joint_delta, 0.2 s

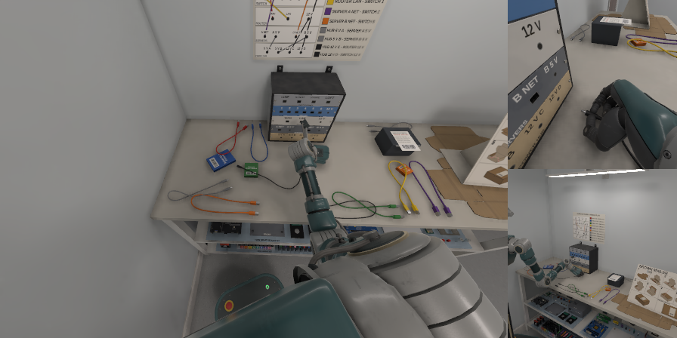R joints 10 16 13 89 -31 -79 112, 514 -487 1, 52 -23 -82, -41 -91 0, 0, tips 19 36 106, 19 54 108, 7 46 62, -10 44 55, -23 43 50. Torso joints 722. Base. Camera 119 -31 632, 53 -21 -82, -37 -93 0

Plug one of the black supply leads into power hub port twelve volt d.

R498498501491498510506501t501510495i502490494m500500500r500500500l500500500 B500500500
